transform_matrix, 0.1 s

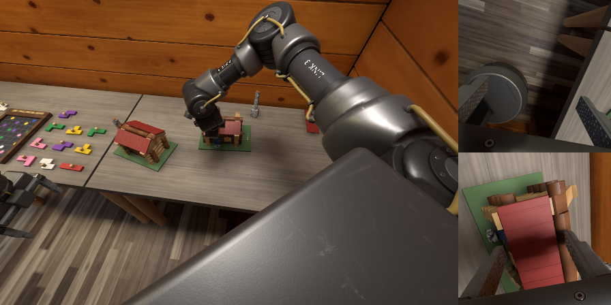R 594 -275 931, 47 -34 -82, 67 -47 58, 73. L 509 301 1007, 0 0 -100, 80 -60 0, 110. Base. Camera 111 -38 1501, 49 -31 -82, -53 -85 0
right matrix: 0.580 0.665 0.470 0.594 0.815 -0.472 -0.337 -0.275 -0.002 0.578 -0.816 0.931; gripper: 0.073
left matrix: 0.605 0.796 0.002 0.509 0.796 -0.605 0.001 0.301 0.002 0.001 -1.000 1.007; gripper: 0.110
base: 0.000 0.000 0.000

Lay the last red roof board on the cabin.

right matrix: 0.580 0.665 0.470 0.586 0.814 -0.472 -0.337 -0.279 -0.002 0.578 -0.816 0.945
